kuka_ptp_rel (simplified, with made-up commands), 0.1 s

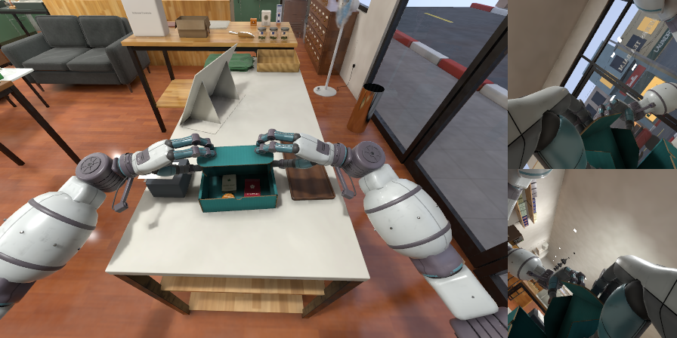R joints 46 36 -20 110 126 -52 -86, 635 -46 982, 30 84 -46, -15 51 84, 70, tips 21 14 153, 30 104 155, 6 104 155. L joints 38 47 -14 113 139 -48 -95, 620 143 979, 39 -80 -45, 10 52 -85, 67, tips 20 -16 153, 30 -105 155, 6 -103 155. Torso joints 421. Base. Head 0 47. Camera 221 0 1373, 68 0 -73, 0 -100 0

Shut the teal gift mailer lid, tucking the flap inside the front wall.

R: PTP_REL {A1 -1.41, A2 -0.66, A3 0.78, A4 0.10, A5 0.06, A6 -0.77, A7 -2.77}
R: GRIP(62.6)
L: PTP_REL {A1 -1.53, A2 -0.85, A3 0.99, A4 0.24, A5 -0.40, A6 -0.58, A7 -2.62}
L: GRIP(50.1)
L: SET_middle({middle_x 0.0, middle_y 1.3, middle_z 0.0})
